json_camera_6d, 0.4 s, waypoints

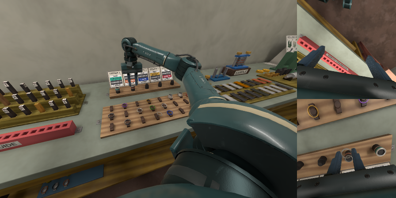R -93 -94 602, 0 82 57, -96 16 -24, 28. L -426 82 102, 0 82 57, -67 42 -61, 110. Base. Head -48 35. Camera 333, 0 -82 -57
{"right": {"position": [-0.093, -0.094, 0.602], "rotation": [0.292, 0.543, -0.787, -0.956, 0.163, -0.243], "gripper": 0.028}, "left": {"position": [-0.426, 0.082, 0.102], "rotation": [0.739, 0.388, -0.551, -0.674, 0.424, -0.605], "gripper": 0.110}, "base": [0.000, 0.000, 0.000], "head": [-0.830, 0.611]}

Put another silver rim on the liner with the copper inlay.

{"right": {"position": [-0.102, -0.101, 0.633], "rotation": [0.293, 0.552, -0.781, -0.956, 0.165, -0.242], "gripper": 0.025}, "left": {"position": [-0.426, 0.082, 0.101], "rotation": [0.739, 0.387, -0.551, -0.673, 0.424, -0.605], "gripper": 0.110}, "base": [0.000, 0.000, 0.000], "head": [-0.829, 0.611]}
